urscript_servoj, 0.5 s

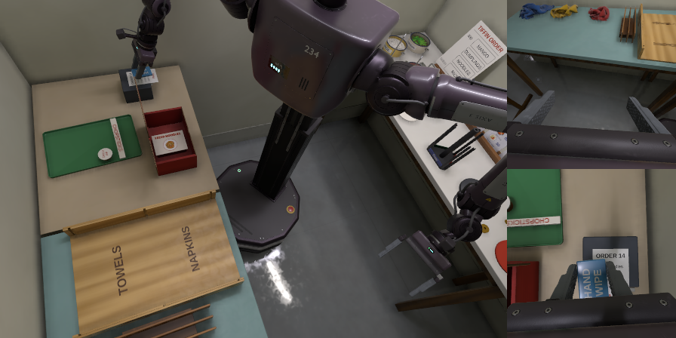R joints 53 120 -118 113 -4 -9 -77, 183 -576 150, 34 -19 -92, -48 -88 1, 44. L joints 11 114 -103 104 55 24 -104, 259 538 247, 77 -24 -59, -38 -92 -13, 110. Torso joints 891. Base. Camera 706 216 1077, -46 -19 -87, -60 79 15
servoj([0.9215, 2.0900, -2.0623, 1.9707, -0.0767, -0.1525, -1.3520]) # right
rq_move(154) # right
servoj([0.1944, 1.9851, -1.7903, 1.8087, 0.9564, 0.4102, -1.8214]) # left
rq_move(0) # left
set_torso([0.891])
set_base([0.000, 0.000, 0.0000])

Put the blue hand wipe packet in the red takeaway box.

servoj([0.9386, 2.0184, -2.1528, 2.2162, 0.0013, -0.4678, -1.3197]) # right
rq_move(182) # right
servoj([0.1943, 1.9877, -1.7901, 1.8105, 0.9564, 0.4113, -1.8209]) # left
set_torso([0.890])
set_base([0.000, 0.000, 0.0001])
